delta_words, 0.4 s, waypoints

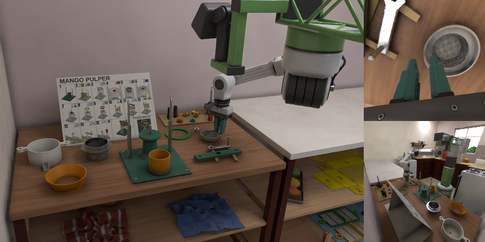R 195 640 1393, 0 100 0, -78 0 63, 20. Base. Camera 703, 2 40 92, 100 -4 0

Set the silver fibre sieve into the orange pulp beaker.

R left 1 down 25 close 1 B500500500
